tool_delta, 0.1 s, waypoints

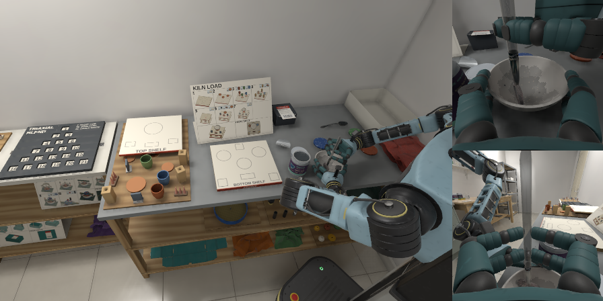R 462 770 737, -89 0 -45, -45 0 89, 4, tips 19 -10 108, 19 10 108, -19 10 108, -19 -10 107. L 497 867 750, 22 21 95, 97 0 -23, 112, tips 18 66 131, 19 -66 131, -19 -67 131, -19 67 131. Base. Camera 918, 1 72 70, 100 -2 0

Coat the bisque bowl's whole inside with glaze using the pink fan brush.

R498484477500501500496t500506496i500491494m500492495r500508494 L498500500500499500500t499499500i500501500m500501500r500499500
